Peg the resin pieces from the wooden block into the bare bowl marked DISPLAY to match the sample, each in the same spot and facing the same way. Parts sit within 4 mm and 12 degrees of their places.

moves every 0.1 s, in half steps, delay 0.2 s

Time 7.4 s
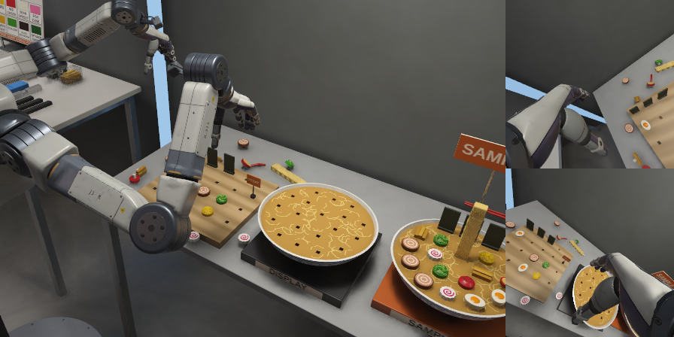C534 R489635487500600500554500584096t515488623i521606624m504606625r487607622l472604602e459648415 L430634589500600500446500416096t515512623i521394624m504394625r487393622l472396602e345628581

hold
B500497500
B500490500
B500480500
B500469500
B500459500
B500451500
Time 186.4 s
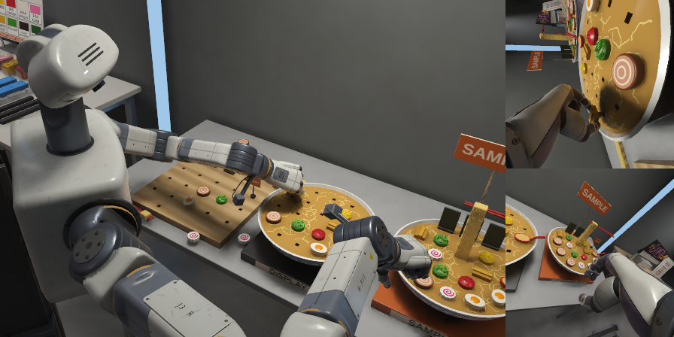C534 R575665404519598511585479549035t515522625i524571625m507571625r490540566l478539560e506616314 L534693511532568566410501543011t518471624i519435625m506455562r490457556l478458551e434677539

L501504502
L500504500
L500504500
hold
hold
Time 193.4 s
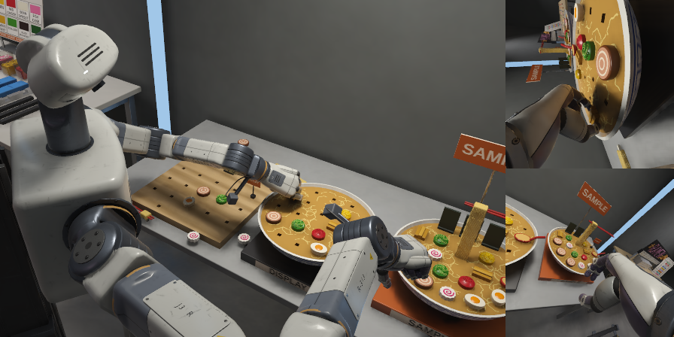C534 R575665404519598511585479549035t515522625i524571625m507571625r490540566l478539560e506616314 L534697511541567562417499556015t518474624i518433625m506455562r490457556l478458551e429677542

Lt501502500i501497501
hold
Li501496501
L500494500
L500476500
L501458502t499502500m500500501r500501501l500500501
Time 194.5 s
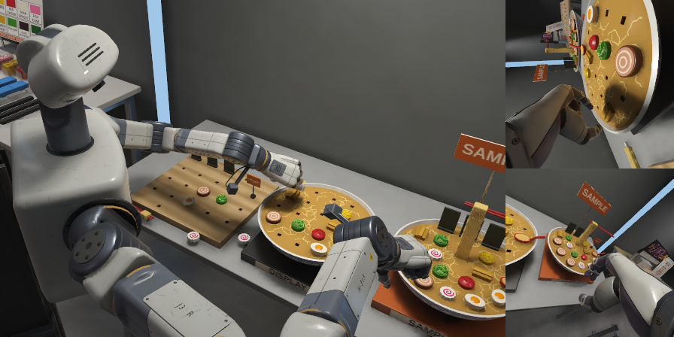C534 R575665404519598511585479549035t515522625i524571625m507571625r490540566l478539560e506616314 L534688511541567562417499556021t517478624i518429625m506456567r490460559l478460554e431673544

Lm500500502r500500502l500500502
Li500500499m500500502r500500502
Lt499503501i500495501m500500505
Lt499514502i501486501m499497520
Lt500525501i503474501m498477542r500500501l501500501
Lt500528499i507473498m499446546
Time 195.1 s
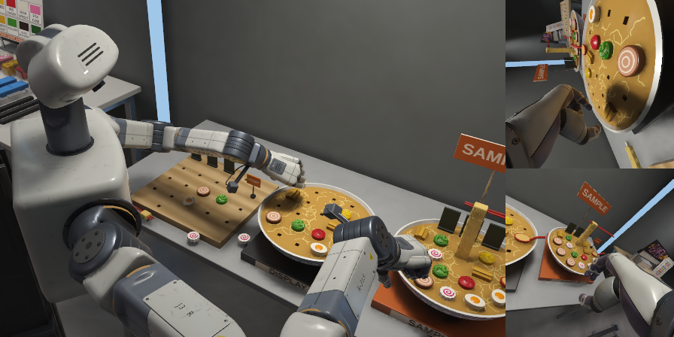C534 R575665404519598511585479549035t515522625i524571625m507571625r490540566l478539560e506616314 L534688511541567562417499556021t515479624i515428625m506457575r490460564l478460558e431672544

Lt500522497i505482498m499446531r500500502
Li506491497m502462511r500500501l500501501
Li503494498m502481500
hold
hold
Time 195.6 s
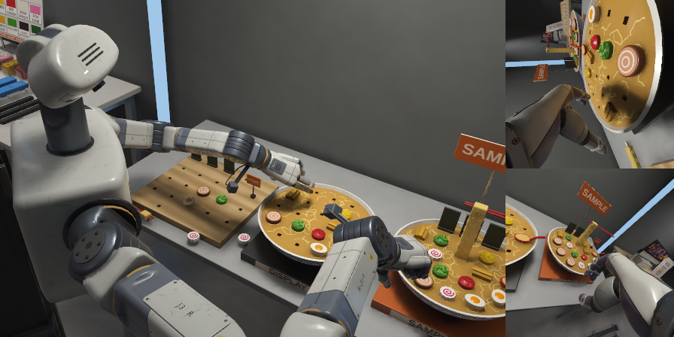C534 R575665404519598511585479549035t515522625i524571625m507571625r490540566l478539560e506616314 L534688511541567562417499556095t515511623i522398626m505403626r490460566l479460559e431672544

Lm500498500
hold
Lt500498501i501500500m500501500
L487498503498500501500t500484501i500511500m500512500
L465498508494500505500
L439498514488500507500i500509499m500512500
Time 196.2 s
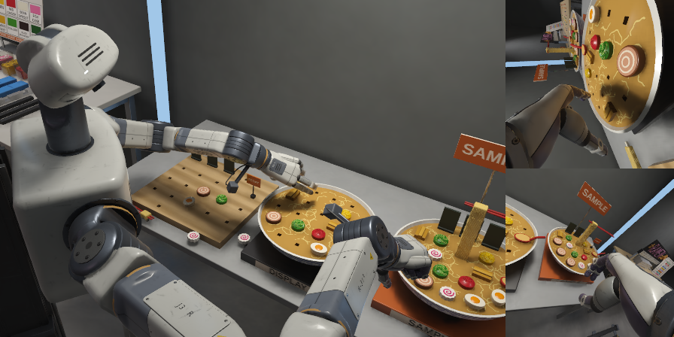C534 R575665404519598511585479549035t515522625i524571625m507571625r490540566l478539560e506616314 L534688511541567562417499556096t515512623i524397625m506394625r490460566l479461560e431672544

L417498519483500511500i500509499m500512500
L403500520480500514500t501494499i500512500m500512500
L400498522477498513500t500499498i500513500m500512500
L398498524474498516500t500491499i500511500m500512500
L398498524472500520500t500490500i500505500m500505500
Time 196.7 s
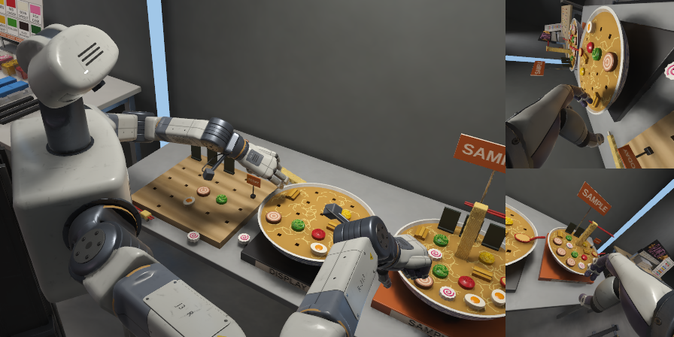C534 R575665404519598511585479549035t515522625i524571625m507571625r490540566l478539560e506616314 L514688515535578552417499556063t515494625i523417625m506415625r490460566l479461560e417668551

L398498524469500522500t500489500i500504500m500505500
L401500524468498521500t500497500i500503500m500503499
L404510524468498521500t501489498i499508499m500509498r500500498l500500498
L404522524470498520500t500497500i500502500m500502500r499500500l501500500
L405536523471500518500t501486498i500505499m500506499r500500498l500500498
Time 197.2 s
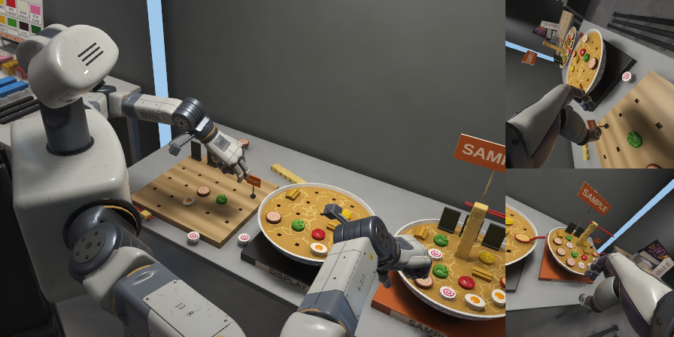C534 R575665404519598511585479549035t515522625i524571625m507571625r490540566l478539560e506616314 L487688520520593530417500556042t515483624i524426625m506425625r490460566l479461560e389652558

L408544520473500517500t499503501i501496501m500496501r500500501l500500501
L412550522475498517500
L418554523477498516500
L439554516482498512500t500503500i500498500
L466552509489500506500
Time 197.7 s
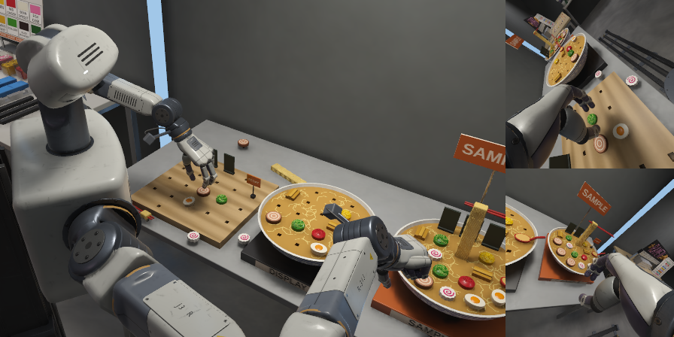C534 R575665404519598511585479549035t515522625i524571625m507571625r490540566l478539560e506616314 L463699525504600507416500555037t515479624i524427626m506426625r490460566l478461559e367626555

L487536503
L497516500
hold
L502500499
hold
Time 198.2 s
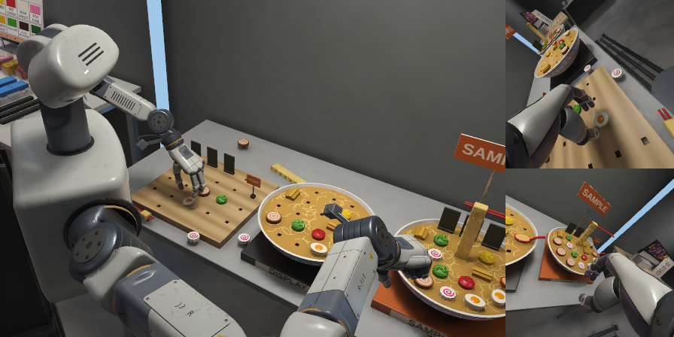C534 R575665404518598511585479549035t515522625i524571625m507571625r490540566l478539560e506616314 L456708526500600500416500555040t515480624i524426626m506425625r490460566l478461560e366622554

L501504502
L501518502498498501500
L502534499
L502540499500498500500
L500536500
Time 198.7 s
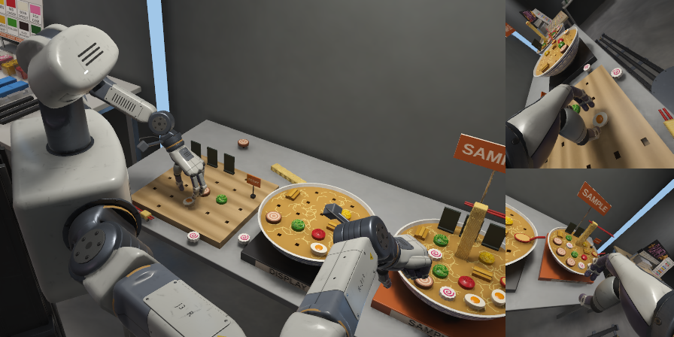C534 R575665404519598511585479549035t515522625i524571625m507571625r490540566l478539560e506616314 L456710526500600499416500554040t515480624i524426626m506425625r490460566l478461560e366623554

L498530501
L500524500
L500514500
hold
hold
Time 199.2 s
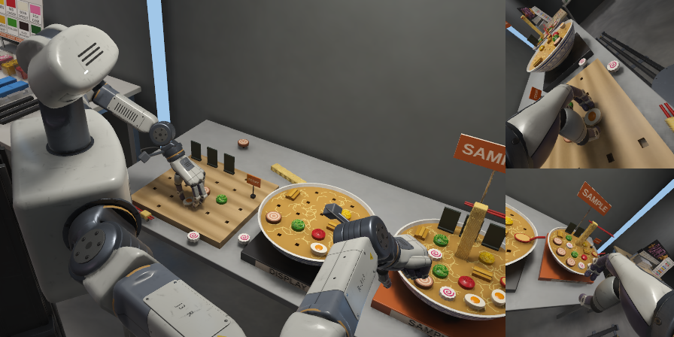C534 R575665404519598511585479549035t515522625i524571625m507571625r490540566l478539560e506616314 L456719526500600499416500554040t515480624i524426626m506425625r490460566l478461560e368629555

Lt500499500i500502500m500501500
Lt500495500i500506500m500505500
hold
Li500506500m500505500
Lt500496500i500506500m500505500
Li500506500m500505500
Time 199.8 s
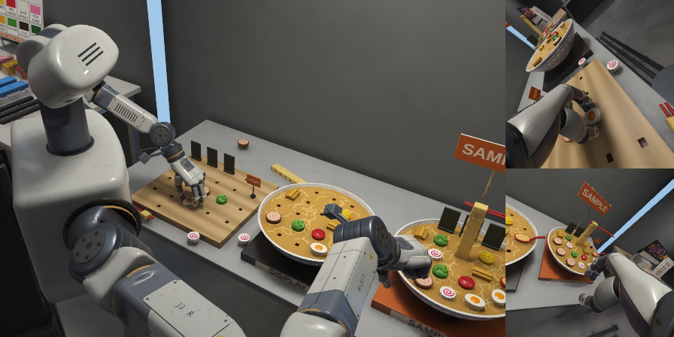C534 R575665404519598511585479549035t515522625i524571625m507571625r490540566l478539560e506616314 L456719526500600499416500554031t515476624i524431626m506430625r490460566l478461560e368629555

Lt500501500i500501500m500505500
Lt500499500i499503499m500501500
Lt501489498i499507498m500503499r500500499l501500499
Lt502480495i499511497m500506497r500500497l501500497
Lt502482495i499509497
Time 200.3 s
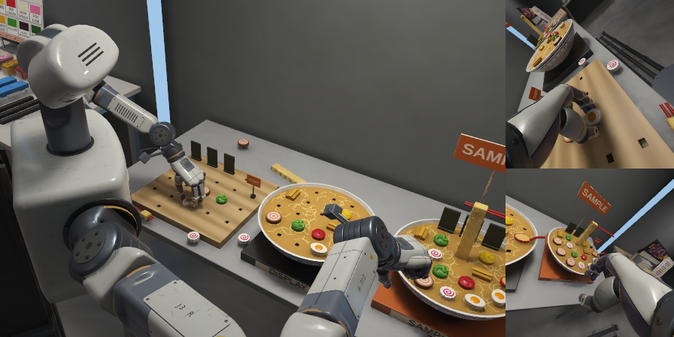C534 R575665404518598511585479549035t515522625i524571625m507571625r490540566l478539560e506616314 L456719526500600499416500554028t515477625i524433626m506434626r490460566l478461560e368629555

Li498510497m500507497r500500497
Lr500500497l501499497
hold
Lr500500497
Lr500500497l500500498
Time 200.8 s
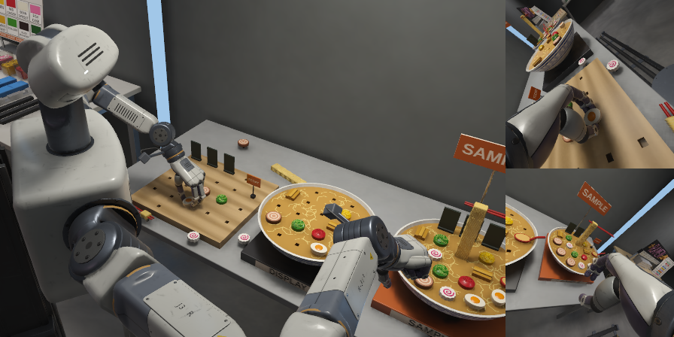C534 R575665404519598511585479549035t515522625i524571625m507571625r490540566l478539560e506616314 L456719526500600499416500554025t515475624i524434625m507434625r490460562l479460556e368629555

hold
Lr500499497l500500498
hold
L500490500
L500472500r499499499l500499499
L509454495
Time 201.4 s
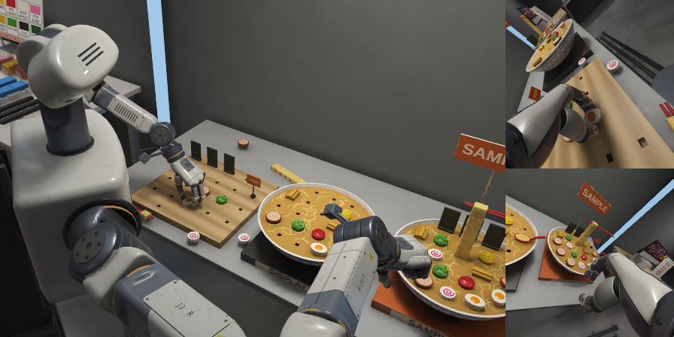C534 R575665404519598511585479549035t515522625i524571625m507571625r490540566l478539560e506616314 L456719526500600499416500554025t515475624i524434625m507434625r491459557l479460552e368629555

L521444485
L543438473i499510498r500498499l500499499
L561436461
L573434453
L577436452
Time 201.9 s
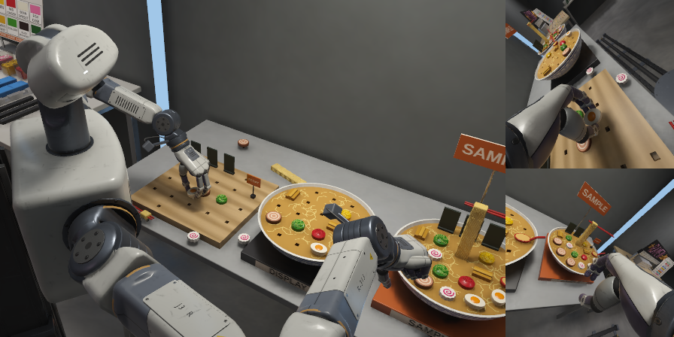C534 R575665404519598511585479549035t515522625i524571625m507571625r490540566l478539560e506616314 L462705522500600500416500554025t515475624i524434626m507434625r490458556l478459551e368628555

L579438451e587586512
L581440447
L582448446
L587458445
L588470444
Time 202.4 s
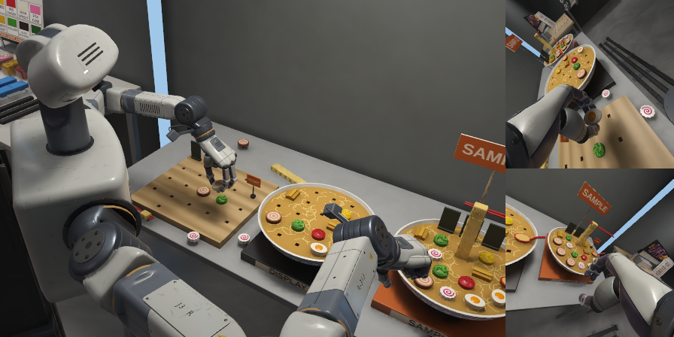C534 R575665404519598510585479549035t515522625i524571625m507571625r490540566l478539560e506616314 L480691511500600499416500554025t515475624i524434626m507435625r490457556l478458551e387649558

L591480441
L592490438
L592496438t502482496i498511497m499507498
L593500440t502480495i498512497m499508498
L593500440t502477493i498513496m499509497
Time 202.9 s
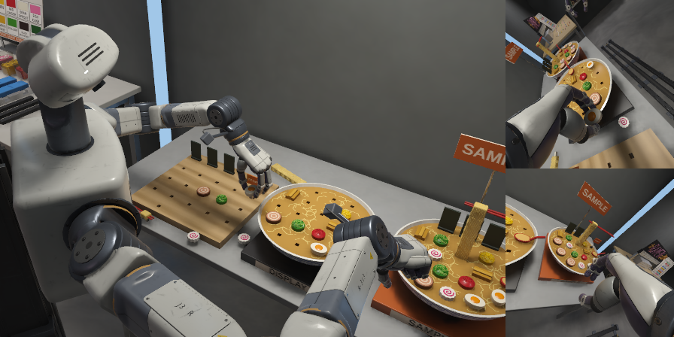C534 R575665404519598510585479549035t515522625i524571625m507571625r490540566l478539560e506616314 L506683494499600499416500554025t515475624i524434626m507435625r490457556l478458551e420662553

L593502440t503476493
L593502440
L593504440m500509496
L593504440
L591506441
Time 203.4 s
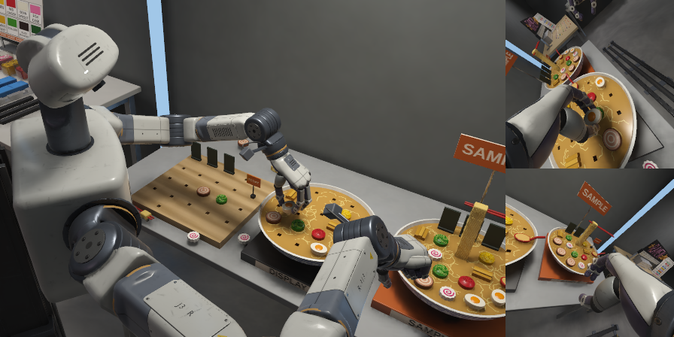C534 R575665404519598510585479549035t515522625i524571625m507571625r490540566l478539560e506616314 L531684478499600499416499554025t514474624i524435626m506435625r490457556l478458551e447664539

L594504441
L591508444
L585512446
L562522462e540484447
L532534482500500497500
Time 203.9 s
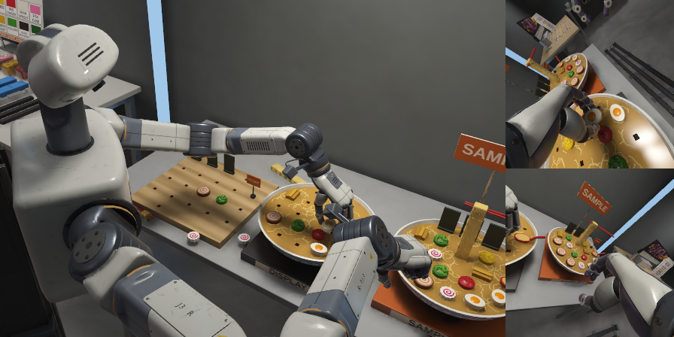C534 R575665404519598510585479549035t515522625i524571625m507571625r490540566l478539560e506616314 L555685462499600500416499554025t515474624i524435626m506435625r490457556l478458551e467661520

L512530498
L501518502t503480494i498511497m499507498
Lt502483495i498510497m500506498
hold
Li499510497m500506498
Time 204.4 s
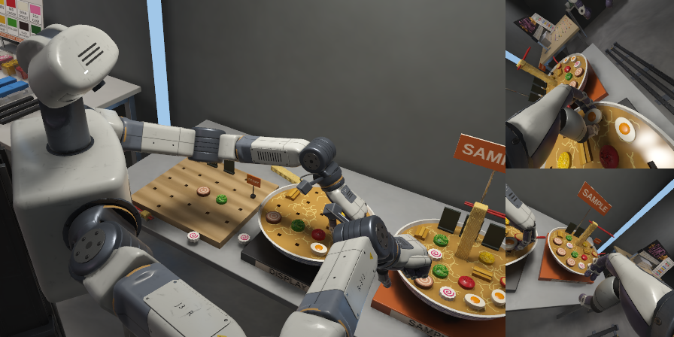C534 R575665404519598511585479549035t515522625i524571625m507571625r490540566l478539560e506616314 L561691458500600500416500554025t515475624i524435626m506435625r490457556l478458551e472660512

hold
L501504502501498502500
L503506500502498506500
L503508497502498506500
L503506497502498506500
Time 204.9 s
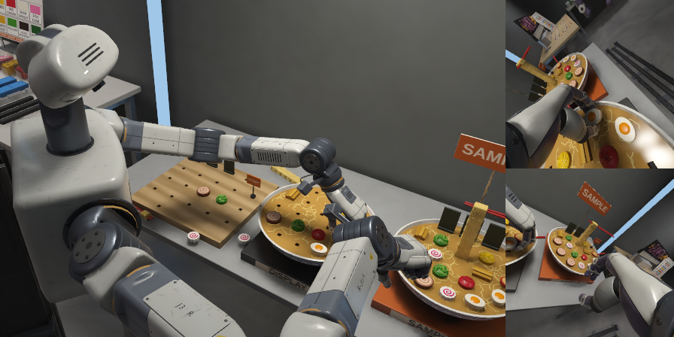C534 R575665404519598511585479549035t515522625i524571625m507571625r490540566l478539560e506616314 L561691459500600500416500554025t514475624i524435626m506435625r490457556l478458551e472660512

L502506499
L500506500
L498506501
L500506500
L500506500
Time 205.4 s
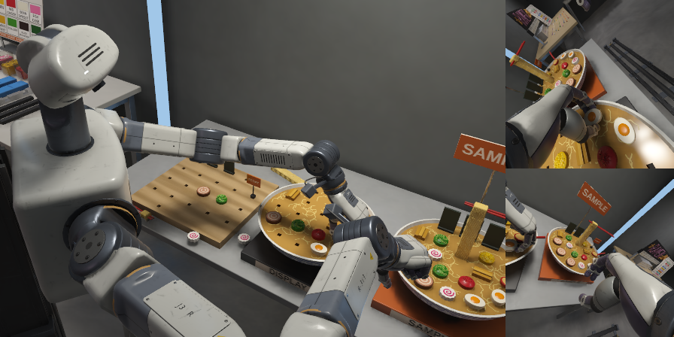C534 R575665404519598511585479549035t515522625i524571625m507571625r490540566l478539560e506616314 L562693458495600501415495552025t514475624i525435626m506435625r490457556l478458551e474659510

L500508500
L500508500
L500508500
L500510500
L500510500
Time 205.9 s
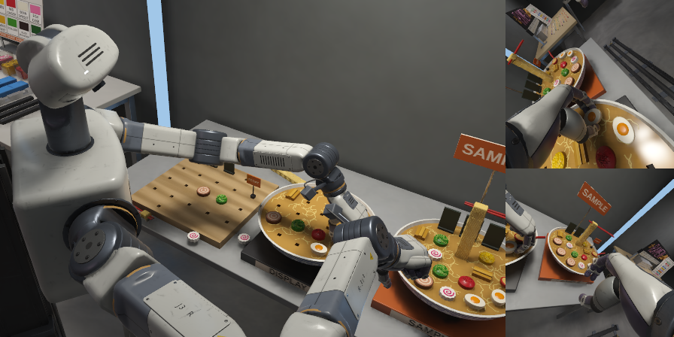C534 R575665404519598511585479549035t515522625i524571625m507571625r490540566l478539560e506616314 L562695458495600502415495552025t514475624i525435626m506435625r490457556l478458551e473660510

L500510500
L500510500
Lt503483496
Lt504480494i498510497m500507497
Lt504478494i498511497m500508497
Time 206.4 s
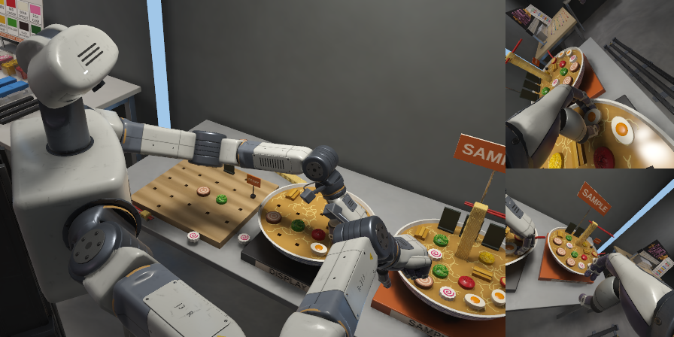C534 R575665404519598511585479549035t515522625i524571625m507571625r490540566l478539560e506616314 L562697458496600501415496553025t514475624i524435626m506435625r490457556l478458551e473661510

Lt504475493i498513497m500509497
L500500500500500500500i498512496
Lm499508497
Li498513496
hold
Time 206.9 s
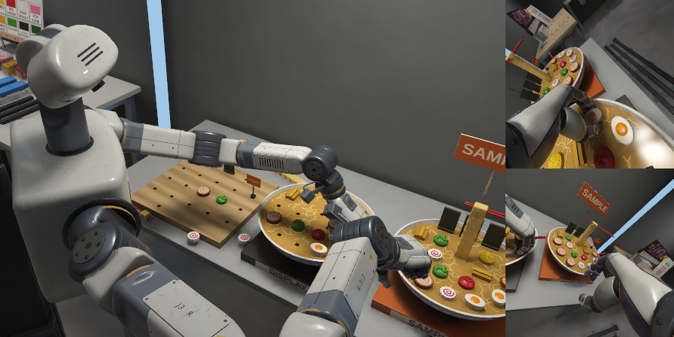C534 R575665404519598511585479549035t515522625i524571625m507571625r490540566l478539560e506616314 L562697458496600501415496553025t515475624i524435626m507435625r490457556l478458551e473661510

hold
Lt501487497i499507498m500505498
Lt500499500i500501500m500501500
Lt500502500i500498500m500498500
Lt500504500i500496500m500496500
Lt500506500i500491500m500492500r500501502l500501501
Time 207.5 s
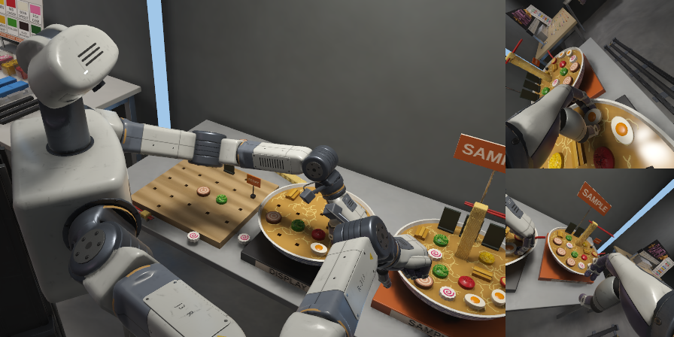C534 R575665404519598511585479549035t515522625i524571625m507571625r490540566l478539560e506616314 L562697458496600501415496553027t515476625i525434626m506435625r490457556l478458551e473661510

Li499491499m500493500r500502504l500501504
Lt500502499i499492499r500503505l501502506
Lt500499499r500501506l500500504
Ll500500502
Lt500499500i500496501r500500504l500500502
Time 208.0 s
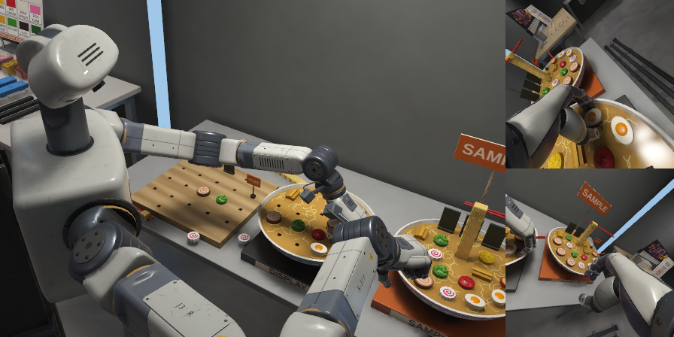C534 R575665404519598511585479549035t515522625i524571625m507571625r490540566l478539560e506616314 L562697458496600501415496553040t515482624i523427624m506427625r490459560l478460555e473661510

L502494499m501500500r500500502
L502480499501500502500r500500502
L492468506501498502500r500500502l500500501
L473466524500494500500i501501500l500500501
L453472546500490500500i500503500
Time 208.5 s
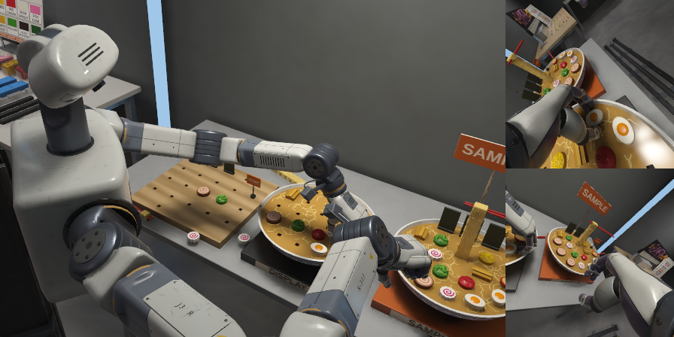C534 R575665404519598511585479549035t515522625i524571625m507571625r490540566l478539560e506616314 L562694458496600502415495553040t515480624i523423625m507427625r490459565l478460558e473660510

L432482563499486498500i500504500
L422492572500484500500l501501501
L417496575500482500500
L417494575500480500500
L418496574500478500500
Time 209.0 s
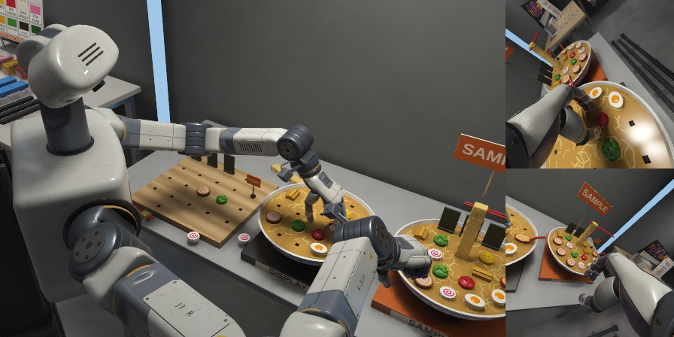C534 R575665404519598511585479549035t515522625i524571625m507571625r490540566l478539560e506616314 L546689472497600501410496543039t515480624i523426625m507427625r490460566l478461559e463663525

L418498574500478500500e417502565
L417500575500476500500
L417500575500474500500
L417502575500472500500
L417504573500472500500
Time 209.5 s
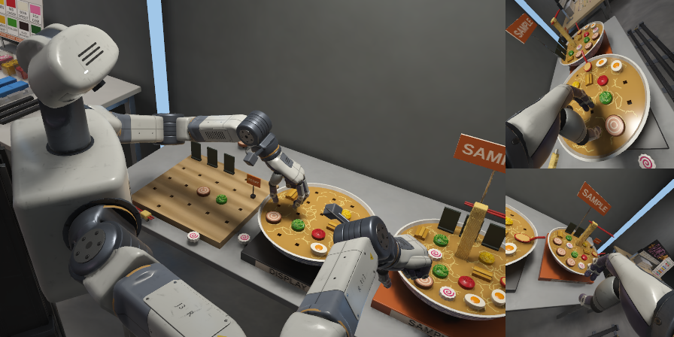C534 R575665404518598511585479549035t515522625i524571625m507571625r490540566l478539560e506616314 L525688492498600500403498523039t515480624i523427625m507427625r490460566l479461559e441665543

L418510574500474500500
L420520573500476500500
L420530573500476500500
L422536569500478500500
L423540568502480499500
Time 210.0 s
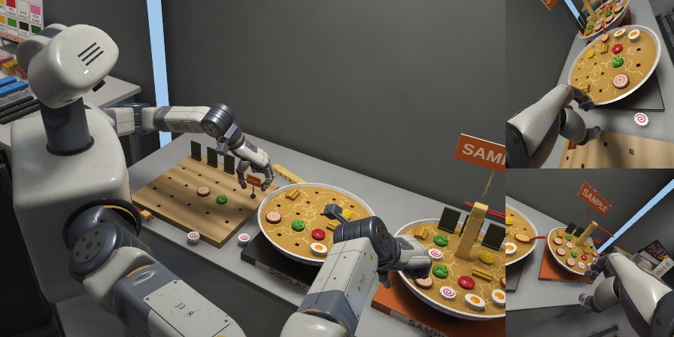C534 R575665404518598511585479549035t515522625i524571625m507571625r490540566l478539560e506616314 L503691511499600500400499499039t515480624i523427625m507427625r490460566l479461559e414663554

L425544566502480499500
L428546567500482500500
L440548554500484500500
L464548535
L484540513500496500500
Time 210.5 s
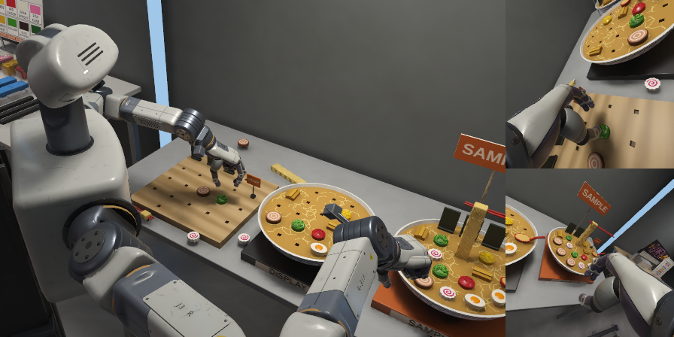C534 R575665404519598511585479549035t515522625i524571625m507571625r490540566l478539560e506616314 L484702529500600500402500481039t515480624i523427625m507427625r490460566l479461559e385652557

L497522505
L500506500
hold
hold
L500518500501500502500t500502500i500497500m499497500
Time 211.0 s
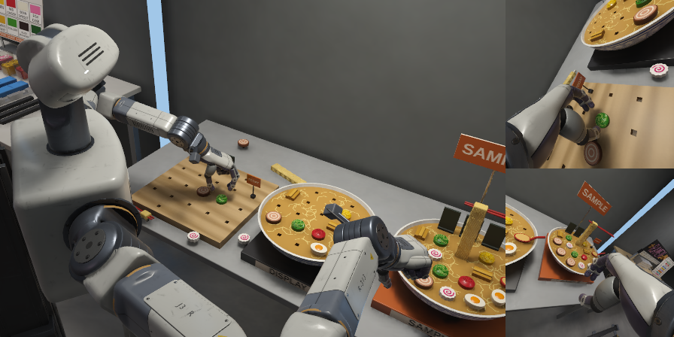C534 R575665404518598511585479549035t515522625i524571625m507571625r490540566l478539560e506616314 L481708532500600500402500478039t515480624i523427625m507427625r490460566l479461559e380649557

L503534500
L502540499t500502500
L501534502e504508499
L498530501
L500526500
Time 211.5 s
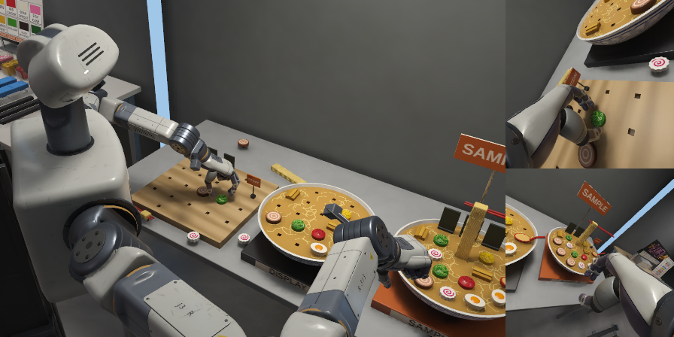C534 R575665404518598511585479549035t515522625i524571625m507571625r490540566l478539560e506616314 L481715531499600501402500478043t515482624i523424625m506424625r490460566l479461559e380652556

L499516498
L500506500
hold
hold
Lt500495500i500505500m500504500
hold
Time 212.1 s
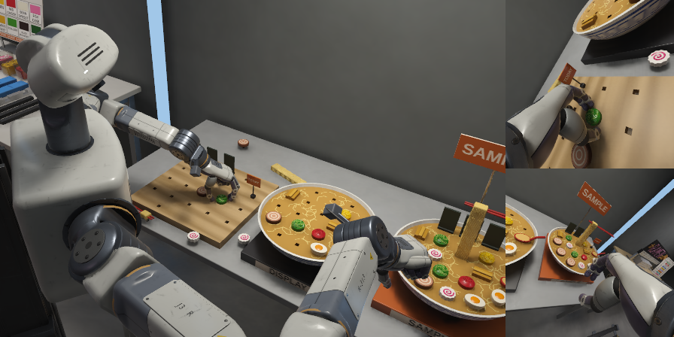C534 R575665404519598511585479549035t515522625i524571625m507571625r490540566l478539560e506616314 L481719532500600501402500478043t515482624i523424625m506424625r490460566l479461559e381653556

Lm500504500
Lt500496500i500505500m500504500
Li500505500m500504500
Lt500497500i500505500m500504500
Lt500501500i500501500m500504500
Lt500497500i500502500m500501500
Lt501487497i499506498m500504498r500500497l500500498
Lt502478494i499510497m500507497
Lt502477493i499512497m500510496r500500497l501500497
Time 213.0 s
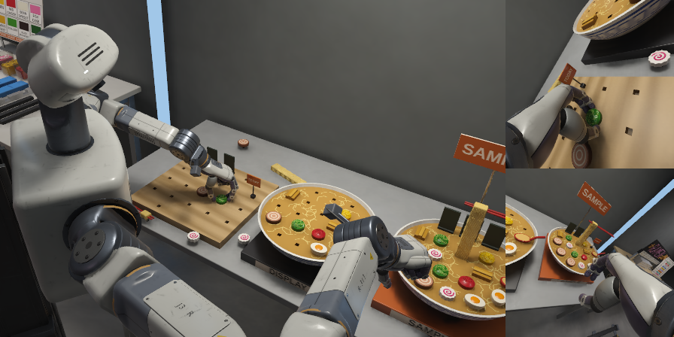C534 R575665404519598511585479549035t515522625i524571625m507571625r490540566l478539560e506616314 L481719532500600501402500478032t515478624i524430626m506432625r490460566l479461559e381653556

Li499512497r500500497l501499497
Lm500510497r500500497
Lt502479494r500500497l500500498
Lr500500497l500500498
hold
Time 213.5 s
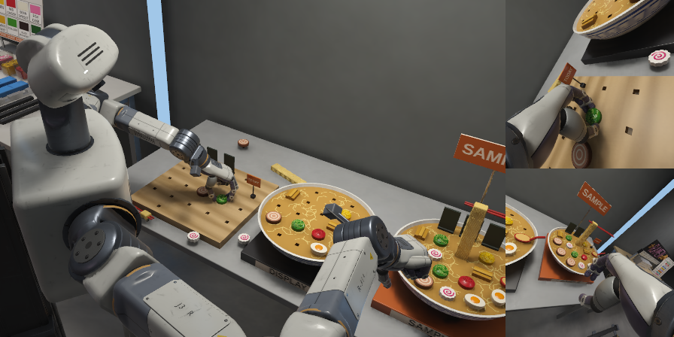C534 R575665404519598511585479549035t515522625i524571625m507571625r490540566l478539560e506616314 L481719532500600501402500478028t515474624i524431625m506432625r490460562l479460556e381653556

Lr500499497l500499498
hold
L500492500
L500476500r499499498l500499499
L506456498
L513444494
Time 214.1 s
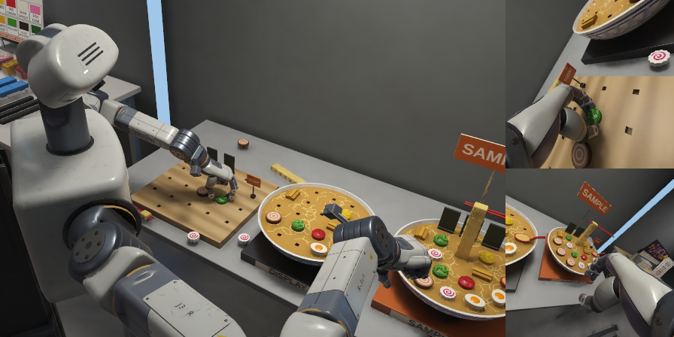C534 R575665404519598511585479549035t515522625i524571625m507571625r490540566l478539560e506616314 L481719531500600501402500478028t515475624i524431625m506432625r490459558l479460552e381653556

L530432489
L546422483i498512497r500499499l500499499
L558418476
L565418473
L570426472
